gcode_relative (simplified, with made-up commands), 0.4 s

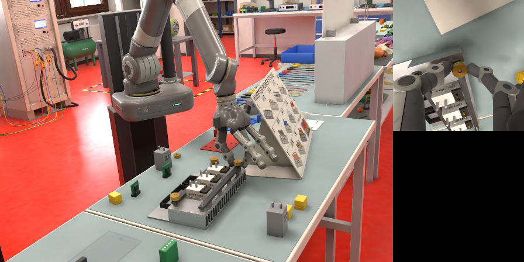R 591 114 78, 15 5 -99, 92 36 16, 26, tips 0 -24 176, 30 117 163, 0 25 179, -30 117 163. Base. Camera 1642 -448 606, -87 36 -34, 41 91 -8

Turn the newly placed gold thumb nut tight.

G91 G1 X0.4 Y-0.4 Z0.3 A0.1 B-0.1 C14.2 S4.8
M100 (thumb) 0.0 14.9 -5.2
M100 (index) 0.0 -9.8 7.3
M100 (middle) 0.0 -22.4 -9.2
M100 (ring) 0.0 -8.6 6.3
